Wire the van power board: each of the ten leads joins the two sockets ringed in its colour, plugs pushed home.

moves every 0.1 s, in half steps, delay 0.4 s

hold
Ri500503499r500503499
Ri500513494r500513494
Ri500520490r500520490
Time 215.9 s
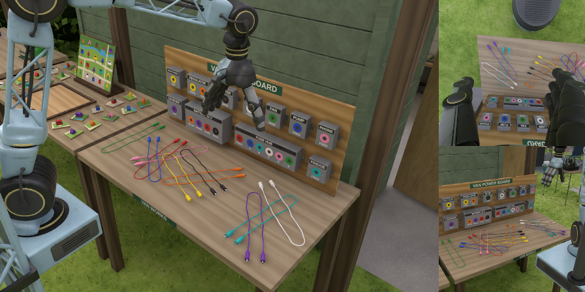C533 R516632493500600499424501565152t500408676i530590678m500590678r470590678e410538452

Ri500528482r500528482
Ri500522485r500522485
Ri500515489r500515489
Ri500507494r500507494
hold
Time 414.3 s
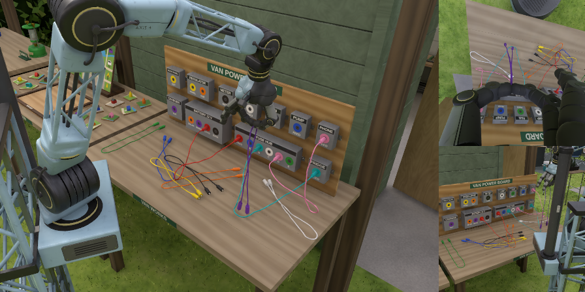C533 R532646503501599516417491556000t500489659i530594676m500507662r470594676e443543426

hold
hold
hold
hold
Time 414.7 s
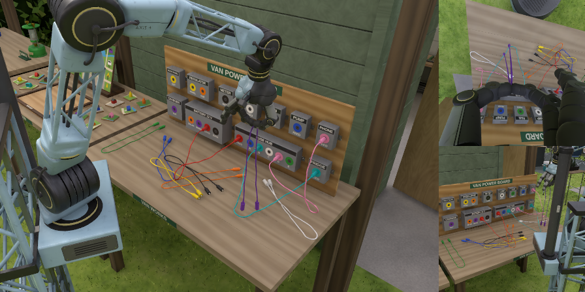C533 R532646503501599516417491556000t500489659i530594676m500507662r470594676e443543426

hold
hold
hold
R491500511
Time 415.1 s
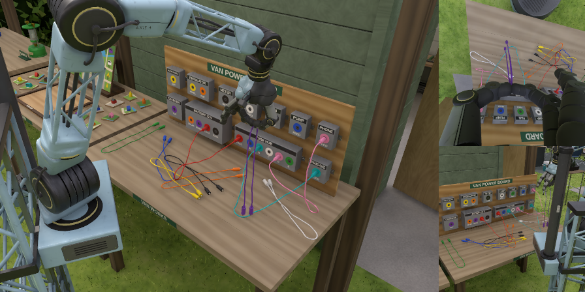C533 R532646503501599516417491556000t500489659i530594676m500507662r470594676e443543426

R479500525
R463498542
R449498554500502500500
R433500572500504500500t500522483m500465470
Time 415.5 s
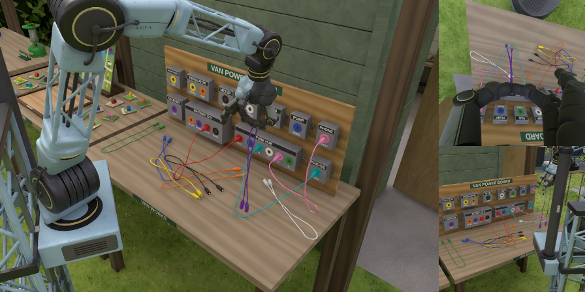C533 R532646503501599516417491556000t500489659i530594676m500507662r470594676e443543426

R421500588500506500500t500519486i500498501m500469475r500498501
R412500599500510500500t500520485i500499500m500468474r500499501
R410498601501512501500t500522483m500465470
R407498603501514501500t500523482i500501500m500464468
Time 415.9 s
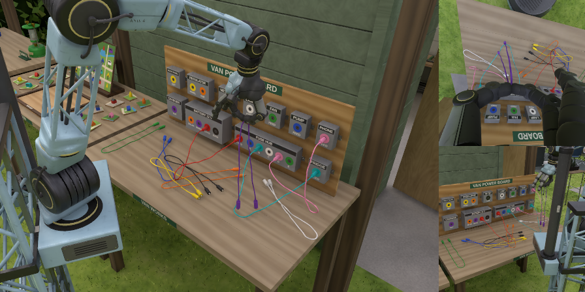C533 R523646513501599516418491556000t500489659i530594676m500507662r470594676e439541430

R410498601501514501500r500500499e487494536
R415500594501514501500i500501500e503500524
R424500583503512503500r500501499
R431498576503512503500
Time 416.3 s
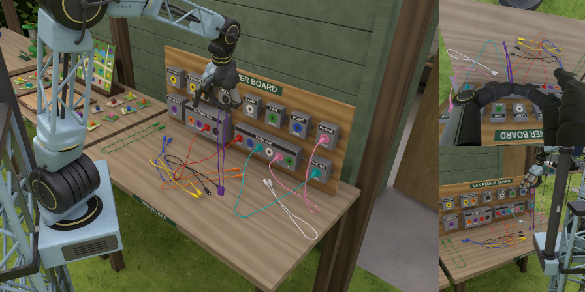C533 R505646534502599516422492563000t500489659i530593677m500507662r470594677e431538441

R436498575501512501500
R436500572501510501500
R437500571501510501500
R439500569503510500500e539512524
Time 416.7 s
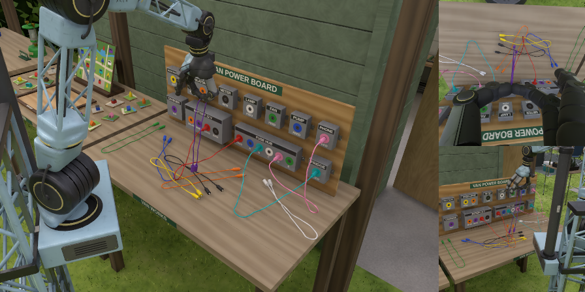C533 R487646553503599516429491570000t500489659i530594677m500507662r470594676e430537448

R436498572503510500500e558518523
R433498575501512501500e575528532
R424500586501514501500e584536548
R418500594501514501500e586544565
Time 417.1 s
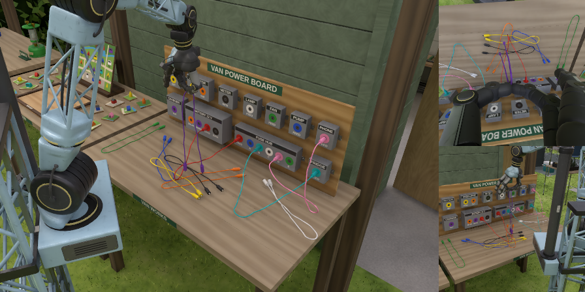C533 R474646569504599516435490576000t500489659i530594677m500507662r470594676e433538454

R416498592503512500500e581552577
R421498588503512500500e565552584
R427500580503512500500e530538584
R433500575503512500500e499524579
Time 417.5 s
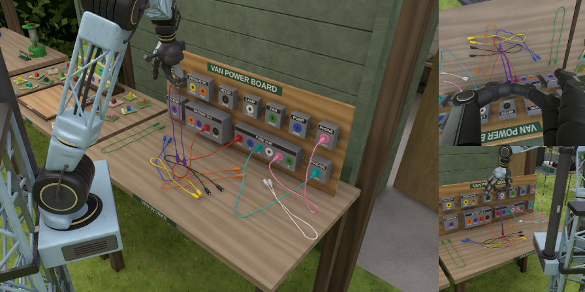C533 R459646586505598517443489582000t500489659i530594677m500507662r470594676e448544462

R434498571503512500500
R437498571503512500500
R436498572501510501500
R431498573501510501500
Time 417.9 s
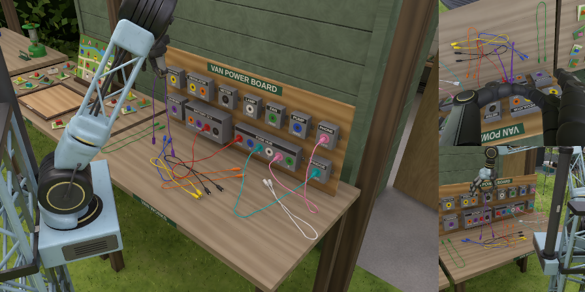C533 R443646605507598517451489586000t500489659i530594677m500507662r470594676e461554480

R431498576503512500500e471528581
R431502573504510499500e469532579
R439510564503508500500
R450518543503506500500
